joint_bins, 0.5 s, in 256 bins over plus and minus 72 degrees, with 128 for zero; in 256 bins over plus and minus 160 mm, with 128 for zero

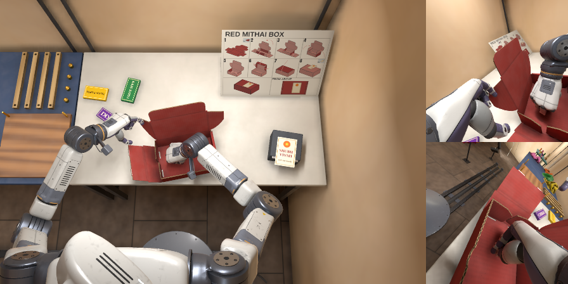R joints 32 24 -59 81 60 -62 -52, 470 -65 815, 4 -17 -98, 0 99 -17, 0, tips 7 48 122, 18 43 123, 6 43 74, -10 40 66, -22 39 59. L joints 18 27 -25 100 55 -57 -2, 542 89 974, -2 -40 -92, -84 51 -21, 45, tips 15 -5 124, 15 -87 125, 6 -44 74, -10 -40 66, -21 -39 59. Torso joints 846. Base. Camera 131 -194 2188, 29 0 -96, 0 -100 0

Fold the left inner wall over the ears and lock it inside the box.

129 129 128 132 128 125 131 27 128 115 128 127 141 128 128 128 128 128 128 128 128 128 128 111 150 130 148 141 138 96 124 128 128 128 128 129 128 128 128 128 128 128 128 128 128 128 128 128 128 128
